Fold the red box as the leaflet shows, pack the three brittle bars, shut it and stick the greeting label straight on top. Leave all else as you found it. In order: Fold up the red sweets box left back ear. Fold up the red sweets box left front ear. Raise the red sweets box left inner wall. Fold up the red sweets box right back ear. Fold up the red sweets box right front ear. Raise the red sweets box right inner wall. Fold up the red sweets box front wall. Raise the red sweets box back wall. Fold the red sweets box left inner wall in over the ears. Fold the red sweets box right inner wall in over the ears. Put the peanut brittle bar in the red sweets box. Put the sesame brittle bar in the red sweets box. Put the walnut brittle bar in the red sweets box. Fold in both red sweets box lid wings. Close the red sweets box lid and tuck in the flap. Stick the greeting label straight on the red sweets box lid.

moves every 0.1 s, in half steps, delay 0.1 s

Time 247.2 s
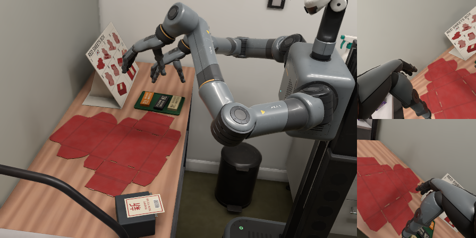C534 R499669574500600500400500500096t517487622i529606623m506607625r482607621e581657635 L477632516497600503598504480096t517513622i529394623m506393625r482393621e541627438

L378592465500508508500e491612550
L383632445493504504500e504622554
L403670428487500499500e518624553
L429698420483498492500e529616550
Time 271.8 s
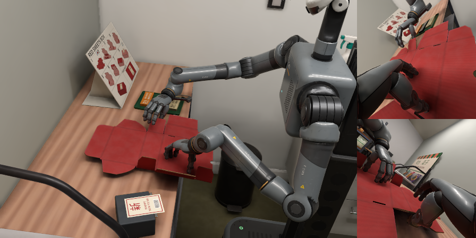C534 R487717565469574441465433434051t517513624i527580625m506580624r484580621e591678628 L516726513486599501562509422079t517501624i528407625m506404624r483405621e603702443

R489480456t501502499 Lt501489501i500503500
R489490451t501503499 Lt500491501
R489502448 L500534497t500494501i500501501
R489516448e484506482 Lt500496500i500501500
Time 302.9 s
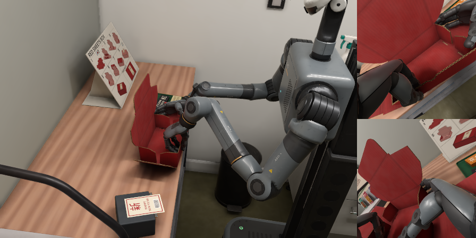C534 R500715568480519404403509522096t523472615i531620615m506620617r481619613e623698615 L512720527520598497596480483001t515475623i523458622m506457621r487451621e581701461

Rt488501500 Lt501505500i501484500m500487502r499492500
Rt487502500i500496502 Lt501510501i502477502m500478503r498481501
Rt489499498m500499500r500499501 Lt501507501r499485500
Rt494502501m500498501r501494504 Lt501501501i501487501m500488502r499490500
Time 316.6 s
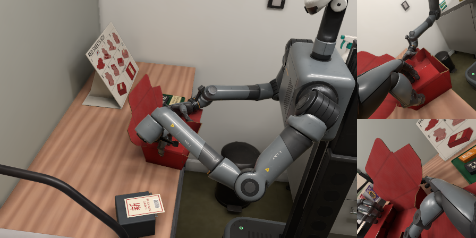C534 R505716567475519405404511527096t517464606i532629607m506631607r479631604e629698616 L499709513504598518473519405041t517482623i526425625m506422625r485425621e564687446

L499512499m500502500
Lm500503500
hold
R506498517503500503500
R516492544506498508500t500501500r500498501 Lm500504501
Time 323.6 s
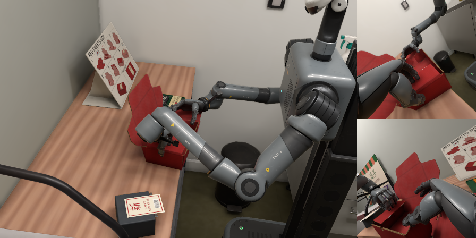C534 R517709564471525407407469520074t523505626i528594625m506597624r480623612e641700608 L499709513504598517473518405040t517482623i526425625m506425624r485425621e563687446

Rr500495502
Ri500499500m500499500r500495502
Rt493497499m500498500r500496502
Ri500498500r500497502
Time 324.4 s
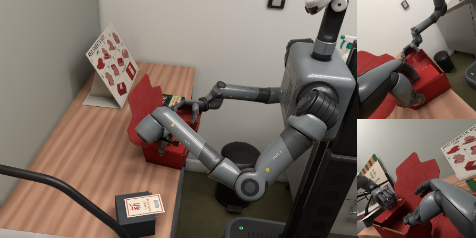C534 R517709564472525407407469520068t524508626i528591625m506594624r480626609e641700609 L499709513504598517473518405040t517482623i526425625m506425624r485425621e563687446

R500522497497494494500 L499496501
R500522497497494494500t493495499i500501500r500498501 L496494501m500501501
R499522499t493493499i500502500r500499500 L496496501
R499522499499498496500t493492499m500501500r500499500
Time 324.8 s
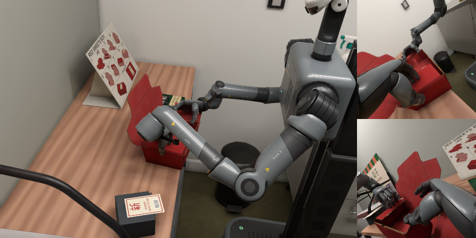C534 R517710563475525406406469517066t524510625i528591625m506593624r480626608e639700609 L499708513504598517474517405040t517482623i526425625m506426624r485425621e563687446

Ri500502500 Lm500499500
Rt492492499r500501500
hold
Rt492492499 Lm500499500
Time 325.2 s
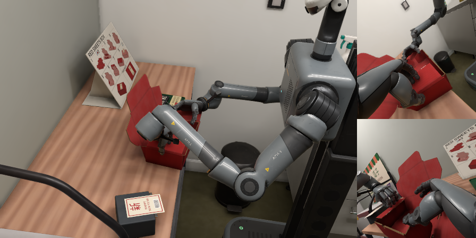C534 R517710563476525406406470516069t525508625i528593625m506594624r480628607e639700609 L499707513504598517474517405040t517482623i526425625m506426625r485425621e563687446

Rt492499499i500494500m500496500r500498501
Lm500499500
hold
Rt492500499i500497500m500496500r500498501 Lm500498500
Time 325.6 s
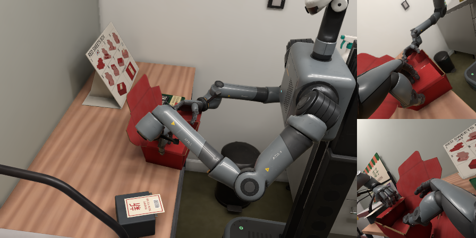C534 R517710563476525406406470516064t525510625i527589625m506591624r480629606e639700609 L499708513504598517474517405040t517482623i526425625m506426624r485425621e563687446

Rt494498499m500498500r500495503
Rt493494499i500502500m500501500r501486508
Rt493489499i501505499m500504500r503473514
R500520500t493488499i501506499m500504500r503467514 Lm500501500
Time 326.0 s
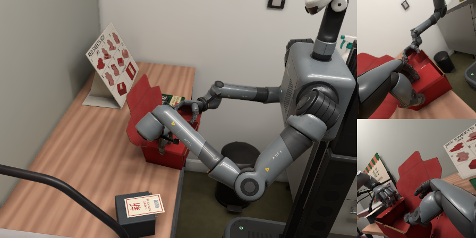C534 R517710563476525406406469516059t525512624i527587625m506589624r480627607e639700609 L499708513504598517474517405041t517482623i526425625m506424624r485425621e563687446

Rt492489499r503470511
Rt490490499i500502500r502475506
Rt489491499r502481503
Rt488491498r501485501
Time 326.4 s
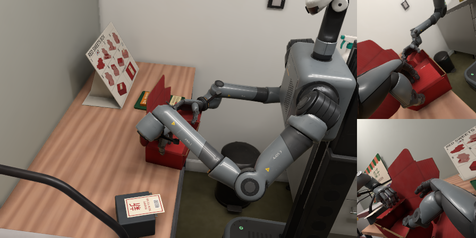C534 R517709563476525406407468516071t524505624i528592624m506593624r483600620e639700609 L499707513504598517474517405040t517482623i526425625m506425624r485425621e563687446

Rt487492498
Rt485493497
Rt484493497
Rt484493497 Li500501500
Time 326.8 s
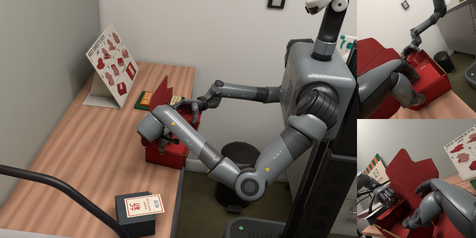C534 R516708563476525406406469516075t523501624i528593624m506593624r483591621e639700609 L499708513504598517474517405040t517482623i526425625m506425624r485425621e563687446

Rt483492497
Rt482492497r501493501
Rt482492497r501494501
Rt482492496
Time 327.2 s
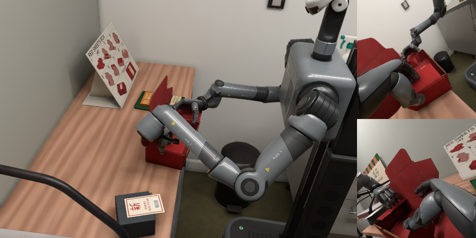C534 R516708563476525406406470516075t521502624i528593624m506593624r484590621e639699610 L499708513504598517474517405040t517482623i526425625m506425624r485425621e563687446

Rt482492496r500495500
Rt481492495
Rt481491495r500496500
R500534500r500497500
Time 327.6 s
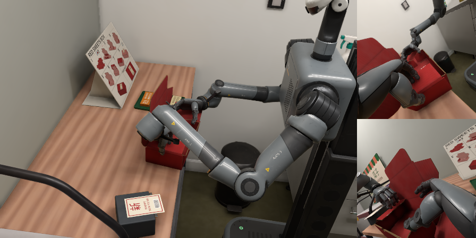C534 R516708563476525406406470516074t519502624i528593624m506593624r484590621e639699610 L499707513504598517474517405040t517482623i526425625m506425624r485425621e563687446

R496534501t482490496 L496506504
R494534503t490487497i500496501m500498500r500500501 L496506507
R494534503t497502501i499487501m500494500r500502500 L497506509i500499500
R496534501t499529502i499480500m500490499r500503500
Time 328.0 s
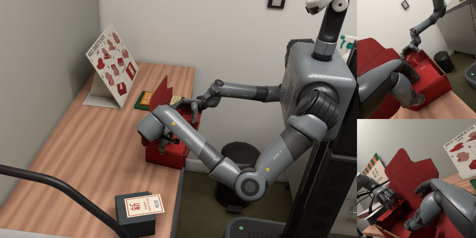C534 R516708563477525406406471516075t518500624i528592625m506592624r484590621e638699611 L499708513504598517474517405040t517482623i526426625m506425624r485425621e563687446

Rt498522503i499488500m500494500
Rt498509501i500501500m500500501
Rt498493499i501509500m500504500 L492506503
R494528506t498486498i501510500m500505500
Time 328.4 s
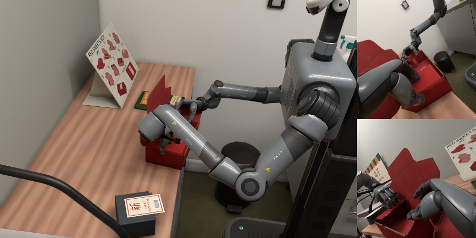C534 R516709563476525406407467515044t519520627i526577625m506585625r483596621e638700609 L500708514504598517474517405040t517482623i526425625m506425624r485425621e563687447

Rt497484499i501508500m500504500
Rt496484499i501506500m500503500
Rt495486498m500502500 L496504501
Rt495492499i500501500
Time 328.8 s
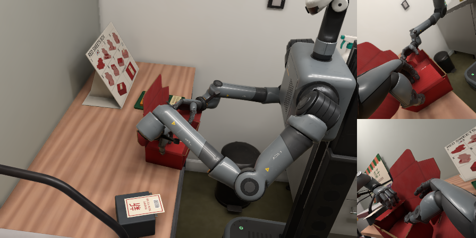C534 R515709563476525406407467515062t522510626i527588625m506590625r483596621e637700609 L499708514504598517474517405040t517482623i526425625m506425624r485425621e563687447

Rt494501499i500496500m500498500
Rt495510500i499491500m500495500 Lm500500501
L496506501
Rt495501500i500498500m500499500 L497522500494502500500
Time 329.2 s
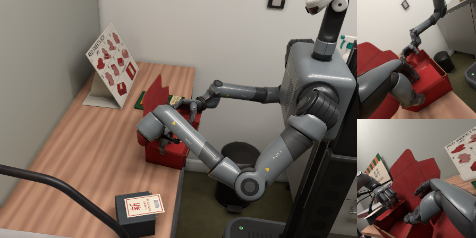C534 R515709563476525406407467515061t523511626i527587625m506590625r483597621e637700609 L499708514504598517474517405040t517482623i526425625m506425624r485425621e563687447

Rt496492499i501504500m500502500 L497538500490504502500
Rt496488499i501506500m500503500 L493548502482502505500
Rt496486499i501506500m500503500 L489550503477500506500t500498500i500503500m500501500r500503500
Rt495486499m500503500 L489548506477500506500t500496500i500505500r500505500
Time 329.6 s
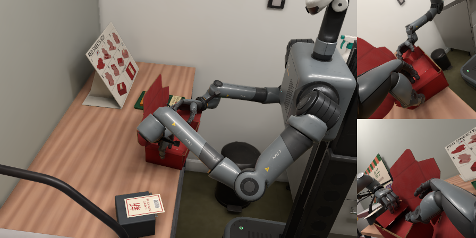C534 R515709563476525406407467515056t522515626i527585625m506589625r483597620e637700609 L500714513503600509472510405040t517482623i526425625m506425625r485425621e563687447

Rt495486499i500503500 L493542507480500506500t500496500i500499500r500505500
Rt495489499 L496526504489500503500t500496500i500499500
Rt495496499i500499500m500499500 Lt500501500i500501500m500501499r500501500
Rt495506500i500494500m500497500 Lt500497499i500505499m500503499r500501500
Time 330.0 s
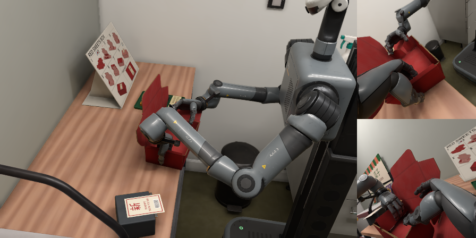C534 R515709563476525406407467515068t523506626i527590625m506591625r483597620e637700609 L499722514499600496472496404036t517478623i526425625m506426625r485429621e562687448

Rt496516499i499488500m500494500 Lt500496499i500506499
Rt496516499i499489500m500494500
Rt496505500i500497500m500498500 Lt500497500m500502500r500502500
Rt496498499i501505500m500502500 Lt500498500i500503500
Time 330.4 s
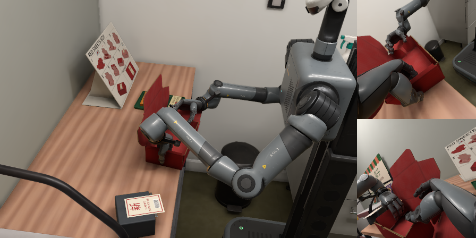C534 R516709563476525406407467515047t521520626i526579625m506586625r483598620e638700609 L499722514499600496472496404030t517474622i526429624m506428624r485430621e562687448

Rt496491499i501508500m500504500 Lt500498500i500504500m500502500
Rt496489499i501507500m500504500 Lt500498500r500502499
Rt496487499i501506500m500503500 Lt500498500i500504500m500502500
Rt496487499m500503500 Lt500497499i500505499m500503499
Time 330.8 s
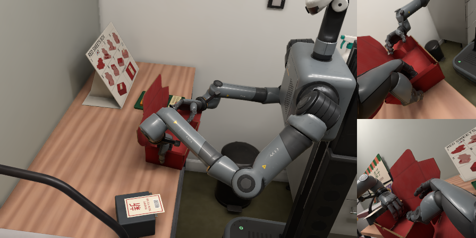C534 R515709563476525406407467515052t521519625i527586625m506589625r483597620e637700609 L499722514499600496472496404026t517472623i526430625m506430624r485431621e562687448

Rt496487499i500503499 L496504501t500495499i500506499
Lt500494499m500503500
Rt495489500i500502500 Lt500496499m500502500
Rt495490499m500501500 Lt500498500i500502499
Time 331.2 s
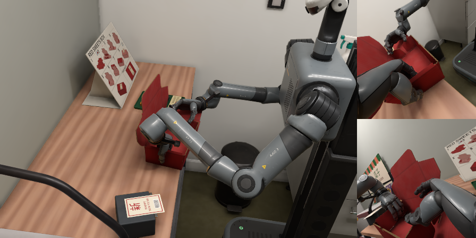C534 R515709563476525406407467515062t522513624i527590625m506592625r483597620e637700609 L499722514499600496472496404021t517470622i525433624m506432624r486432620e562687448

Ri500501500 Lt500500501i500502500r500499500
Rt495492499 Lt500498500
Lt501488497i499507498m500503499r500501500
Rt494492499i500501500 Lt502487496i499508498m500504499r500501500
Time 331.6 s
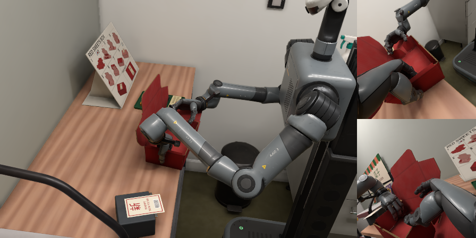C534 R515709563476525406407467515065t523510624i528591625m506592625r483597620e637700609 L499722514499600496472496404021t517471623i525434625m506433624r486432620e562687448

Rt494492499 L494504500504500499500t502486496i499508498m500505499
L494506500511500497500t502486496i499508498r500501500
L494504500513500496500t501486496i499508498
L494504500513500496500t501485495i499509497m500504499r500501500
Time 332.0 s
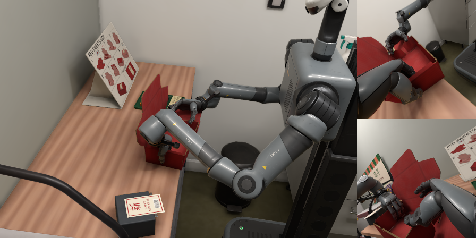C534 R515708563476525406407467515067t522509625i528592625m506592625r483597620e637700609 L498722513499600498472498404014t517467622i525437624m506436623r486433620e563687448

L494504500513500496500t502485495i499510497m500505499r500501500
L494504500513500496500t502484495i499510497r500502500
L494504500514500494500t502484494i499511496m500505498
L496504501514500494500t502483494i499512496m500506498r500502500
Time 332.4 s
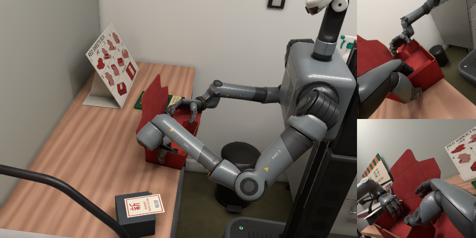C534 R515708563476525406407467515067t522509625i528592625m506592625r483597620e637700609 L498722512502600509472509404010t517464622i525438624m506437624r486434620e564688447

L496504501514500497500t502483494m500507498r500502500
L496504501514500497500t502483493i499512496r500502500
L496504501514500494500t502482493i499513496m500507497r500502500
L496502501514502494500t502482493r500502500
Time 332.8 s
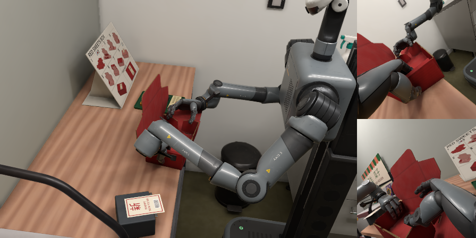C534 R515708563476525406407467515067t522509625i528592625m506592625r483597620e637700609 L498723512505598519473520406005t517461621i525440623m506440624r486437620e565689447

L496502504t503481493i499514495m500507497r500502499
Lt503480492i499515494m500509496r500503499
Lt503479491i499516494
Lt503478490
L497502506501500501500i499516493
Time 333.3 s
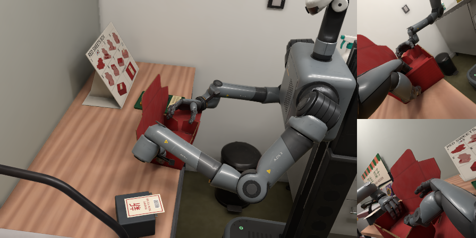C534 R515708563476525406407467515067t522509625i528592625m506592625r483597620e637700609 L498723512507597525473526407003t517460621i525441624m506440624r486439620e565689447

L496500507500498514500t503482493i499513495m500507497
L494498509500496528500t502489497i499509497m500505498r500501500
R501530504 L493498507502496535500t501494498i500507498m500504498r500500501
L492498509502496538500t501496499i500505498m500503498e542522491
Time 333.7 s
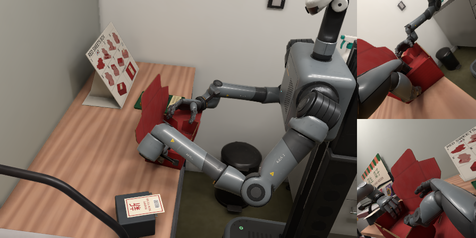C534 R515708563476525406407467515067t522509625i528592625m506592625r483597620e637700609 L497722512493596525471522407004t517462622i525441624m506440624r486438620e569691446

L490498507501494540500t500497499i500503499r500501500
L492498506499494538500t500498500i500501500m500502499
L492500503501496537500t500499500
L490502504502496538500t500499500i501500500
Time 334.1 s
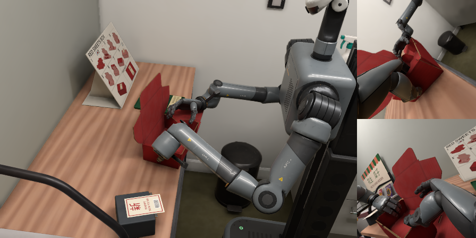C534 R515708564476525406407467516068t522508625i528592625m506592625r483598620e637700609 L495721513465590525469514406007t517464623i525441624m506440624r486438621e578695443

L490502504499496538500i500501500
L492502503499496538500
L492502503501494537500
L492504503502494535500m500502500
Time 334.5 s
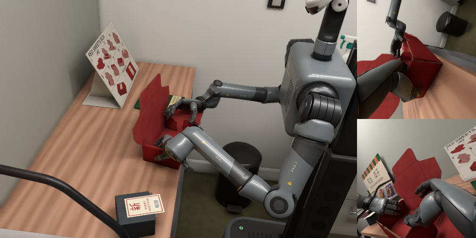C534 R515708563476525406407468515068t522508625i528592625m506592625r483598620e637700609 L494721514439576524469505405007t517464623i525440625m506440624r486438621e587698441

L492510503502496533500t500499500
L492518503502496524500
L493516502502498513500
hold
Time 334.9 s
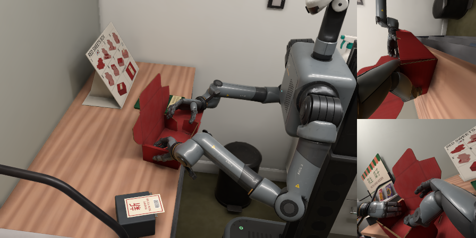C534 R515708563476525406407468515068t522508625i528592625m506592625r483598620e637700609 L492721515424561522472500404008t517464623i525440625m506440624r486439621e596700441

hold
L493510499500500500500
Lt500495499i500504499m500503499r500501500
Lt501490496i500507497m500504498
Lt501488496i500508497m500505498r500502499
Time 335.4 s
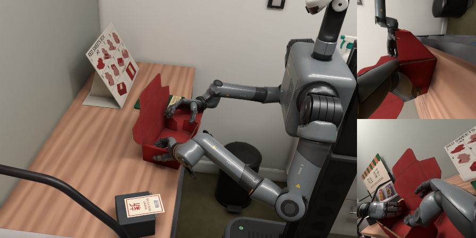C534 R515708564476525406407468515068t522508624i528592625m506592625r483598620e637700609 L492721514423560522472500404007t517464623i525441625m506440624r486439621e597701441

L494512500t501488496m500506498
L496516499e506504506
L496522499
L494528500
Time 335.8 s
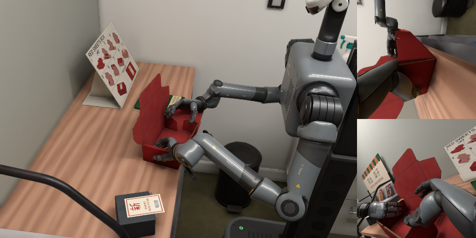C534 R515708564476525406407468515068t522508624i528592625m506592625r483598620e637700609 L492721515423560522472500404005t516463623i525442624m506441624r486440620e597701442

L494534500
L494536497i499508498m500504499
L494538497
L493538499
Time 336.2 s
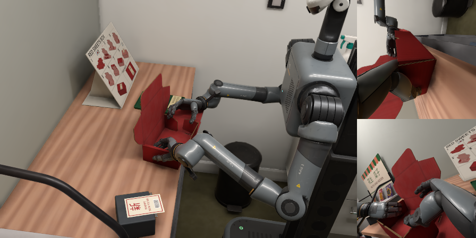C534 R516709564476525406407468515068t522508624i528592625m506592625r483598620e637700609 L492722515424561521473500404005t515463623i524442625m506441624r486440620e597701443

hold
L493534499
L493524499
L494514497
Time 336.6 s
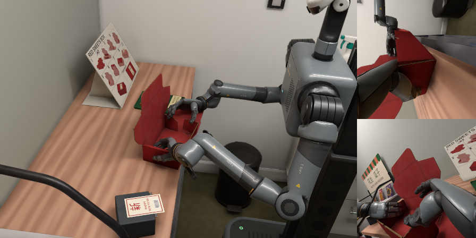C534 R516709564476525406407468515068t522508624i528592625m506592625r483598620e637700609 L492722515424561521473500404005t514463623i524442625m506441625r486440620e597701443

L493512499
hold
hold
hold
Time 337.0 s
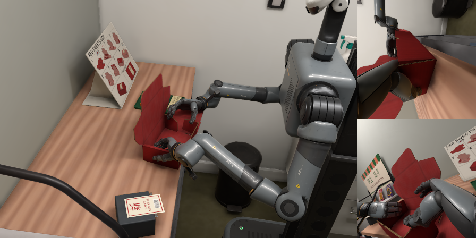C534 R515709563476525406407468515069t523507624i528592625m506592625r483598620e637700609 L492722515424561522472500404005t515463623i524442625m506441625r486440620e597701442

R499512501 Lt503483494i499510496m500505498
R500494503t495506499i498477499m500481500r502476501 Lt505472487i499517492m500509496r500502499
R503476508t497519498i497468498m500472499r503472500e509484525 Lt506466482i498521490m500511494r500503499
R507462518t500534494i497466494m500472496e510482530 Lt506465482i498521490m500512495
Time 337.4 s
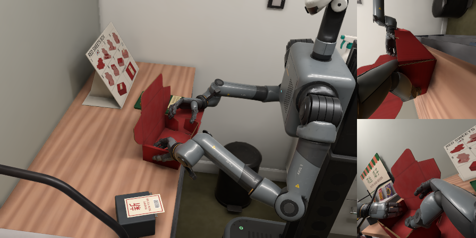C534 R516707564477525406406470515055t518509624i526579625m506582625r484584622e638699611 L492722515424561522472500404004t515462622i524443624m506441624r486440620e597701442

R500464531503498500500t502538489i498474492m500481495e500486523 L498514493500494503500m500512495
R489476537510494507500t502528491i499486495m500491497r500498500e486492517 L498512487500488503500r500503499
R482484541519492515500t498487505i501515505m500508503 L497512486501488501500
R484486543526488519500 L496512485503486503500
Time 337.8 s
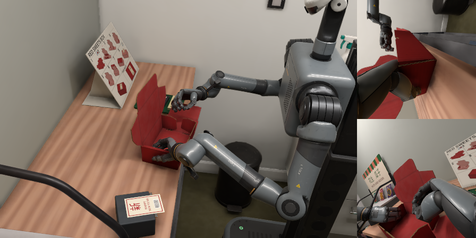C534 R515700571478529407407466511000t518543618i524553620m506559621r485569621e638696616 L492722513423561517478499402003t515462623i524443624m506442625r486440620e599702443

R488488541529488519500 L494512483503486503500
R493492530521490515500 L494512486500490503500
R496498513 L497512492500496503500
Ri500501500
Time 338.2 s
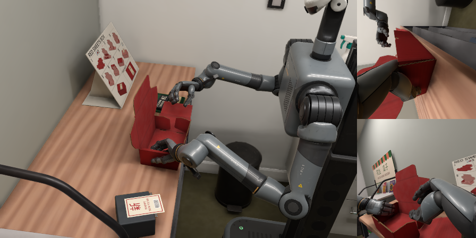C534 R514698579480542411411454498027t516525624i525568625m506569624r485570621e633695620 L491722510421561510487500401003t515462623i524443624m506442625r486441620e602703446

hold
R499500499 L499502499500500500500
hold
hold
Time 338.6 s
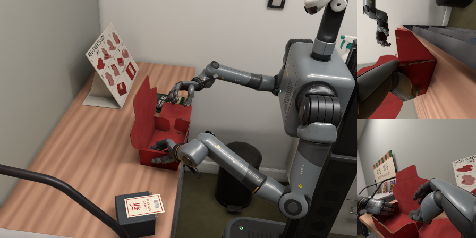C534 R514698579481542412411454497028t516525624i526569625m506569624r485570621e632695620 L491722510422562509488499401003t515462623i524443624m506442625r486441620e602703446

hold
hold
R499498513509496506500 L501510496500494503500
R498496525516494512500 L501516490501486504500
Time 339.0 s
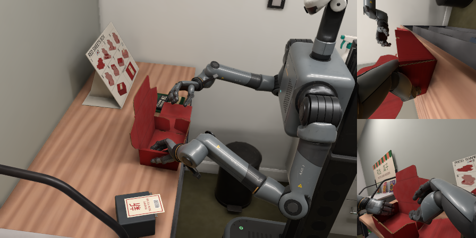C534 R514698579481543412411454496028t516524624i526569625m506569624r485570621e632695620 L490722510421561509488500401003t515462623i524443624m506442625r486441620e602703446

R498494531519494515500
R500496531520492517500 L501516496
R502498535523490517500 L500516497497500503500
R506500542526490519500 L501516499494500503500
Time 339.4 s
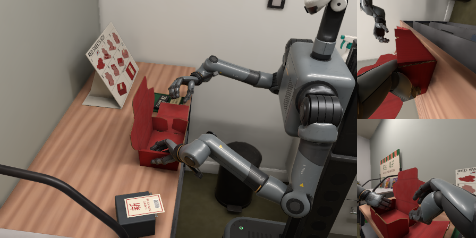C534 R514697586480552417417446486028t516524624i526569625m506569624r485570621e630693622 L490722509421561505494500400003t514462623i524443624m506442625r486440620e605704449

R509502545527488521500 L501516499492500503500
R509508545530486521500 L501516499492500503500
R508512544530486521500 L501516499492500503500
R508518544527488521500 L501514499493500502500
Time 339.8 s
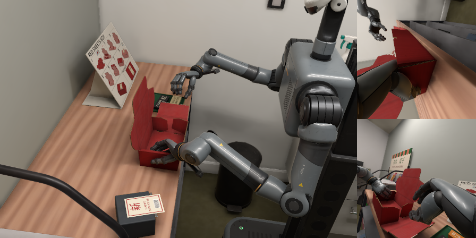C534 R516698597477567429430438464028t516524624i526569625m506569624r485570621e628691625 L490722509420560501494495400003t514462623i524443624m506442625r486441620e604704449

R508520544527488521500
R508524541530488521500 L501514499496500501500
R506528537530488521500
R506532534526488519500
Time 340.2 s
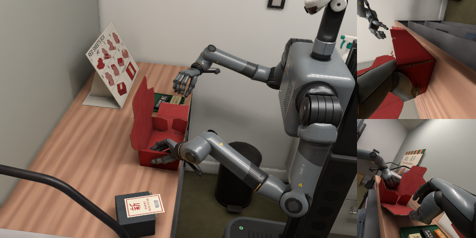C534 R518703606472576441443437447028t516524624i526569625m506569624r485570621e627689627 L490722509419559500494492400003t514462623i524443624m506442625r486442620e604704450

R506538525520490514500
R504544515514494508500
R503546506507498504500
R503546500
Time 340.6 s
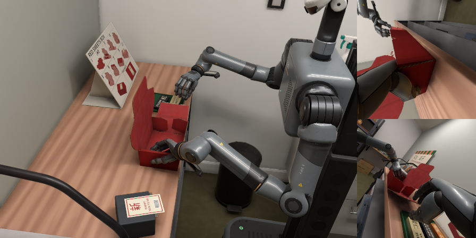C534 R519712612467581451455441433028t516524624i526569625m506569624r485570621e627689628 L490722509419559500494492400003t514462623i524443624m506442625r486442620e604704449

R501542496
R499536496
R497520494
R497506497 Lt507465481m500512494
